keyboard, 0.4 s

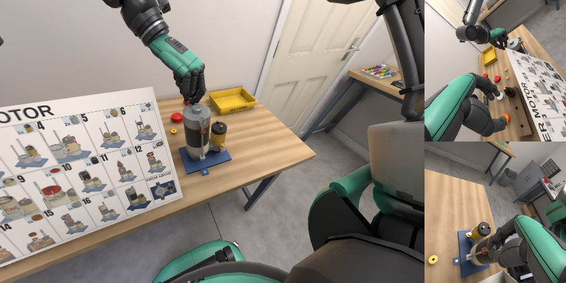R -48 206 340, 1 100 0, 96 -1 -28, 0, tips 13 39 124, 23 48 124, 6 57 126, -11 43 56, -22 42 51. L -365 83 234, -1 100 1, -84 0 -55, 41, tips 15 -19 124, 24 -75 126, 6 -75 126, -10 -40 66, -21 -39 59. Base. Camera 420, 4 75 66, 100 -6 0

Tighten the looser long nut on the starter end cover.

R> d1 r3 q27 z3 thumb -2 -9 2 index 1 5 1 middle 0 7 2 L> x1
